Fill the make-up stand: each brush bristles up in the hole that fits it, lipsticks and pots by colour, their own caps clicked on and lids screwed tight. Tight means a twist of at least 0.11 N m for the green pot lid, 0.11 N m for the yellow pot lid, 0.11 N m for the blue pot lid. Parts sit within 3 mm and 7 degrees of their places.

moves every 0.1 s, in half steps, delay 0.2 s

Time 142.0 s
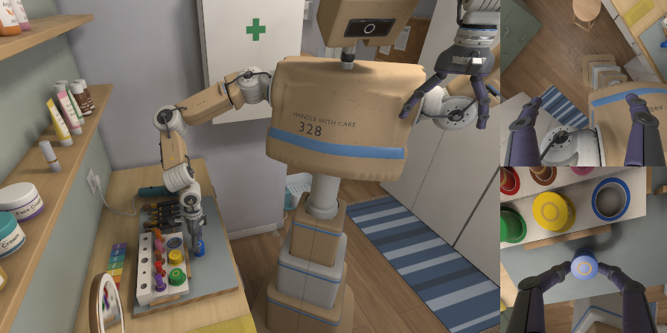C533 R452694416500600500505500600035t500475645i500527646e433593456 L604560390500600500407500536126t500575646i500426647e661502403

R501506504500608500500
R501506504500610500500
R501504504500610500500
R501504504500612500500
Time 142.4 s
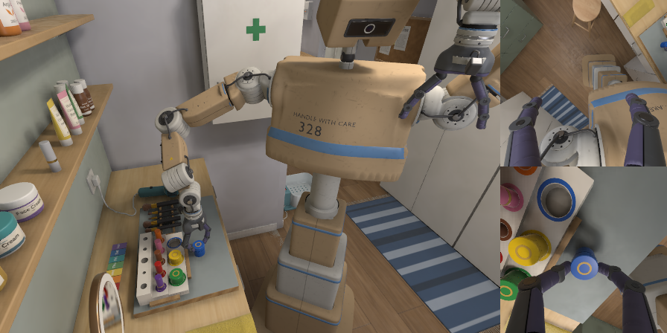C533 R451694416500600499574500568035t500475645i500527646e434596458 L604560390500600500407500536126t500575646i500426647e661502403

R501506504500610500500
R501506504502610500500
R501506504502612500500
R503506504500610500500
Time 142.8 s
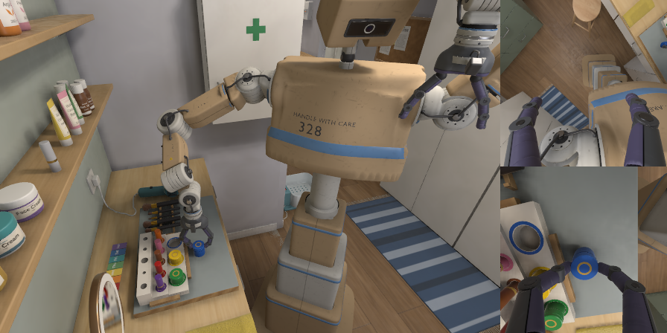C533 R451694416500600499600500507035t500475645i500527646e435598460 L604560390500600500407500536126t500575646i500426647e661502403

R503504504500610500500
R503506504500610500500
R503506504500612500500
R503504504500610500500
